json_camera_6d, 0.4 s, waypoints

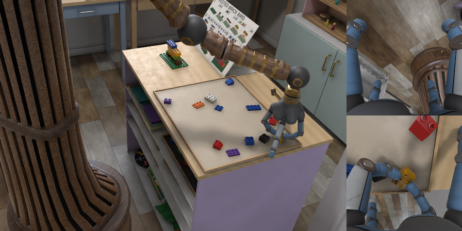R 431 83 1505, -6 78 62, 90 31 -31, 25, tips 0 -23 162, 133 0 168, 0 22 162, -133 0 168. L -734 -250 2089, -5 78 62, 86 -28 43, 195, tips 0 110 179, 110 0 179, 0 -110 179, -110 0 179. Base. Camera 1787, 5 -78 -62
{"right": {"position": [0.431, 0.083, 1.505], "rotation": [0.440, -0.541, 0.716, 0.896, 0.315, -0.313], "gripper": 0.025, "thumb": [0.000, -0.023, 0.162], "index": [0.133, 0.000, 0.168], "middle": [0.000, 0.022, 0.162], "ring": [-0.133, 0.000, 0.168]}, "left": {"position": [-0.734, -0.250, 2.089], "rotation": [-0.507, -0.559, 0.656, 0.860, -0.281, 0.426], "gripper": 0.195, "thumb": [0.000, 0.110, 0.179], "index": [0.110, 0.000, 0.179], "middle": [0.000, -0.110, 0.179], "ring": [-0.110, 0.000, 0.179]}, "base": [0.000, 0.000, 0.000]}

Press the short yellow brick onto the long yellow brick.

{"right": {"position": [0.416, 0.053, 1.509], "rotation": [0.433, -0.544, 0.719, 0.900, 0.309, -0.307], "gripper": 0.010, "thumb": [0.000, -0.007, 0.152], "index": [0.119, 0.000, 0.176], "middle": [0.001, -0.002, 0.145], "ring": [-0.121, 0.000, 0.174]}, "left": {"position": [-0.734, -0.250, 2.089], "rotation": [-0.507, -0.559, 0.656, 0.860, -0.281, 0.426], "gripper": 0.195, "thumb": [0.000, 0.110, 0.179], "index": [0.110, 0.000, 0.179], "middle": [0.000, -0.110, 0.179], "ring": [-0.110, 0.000, 0.179]}, "base": [0.000, 0.000, 0.000]}
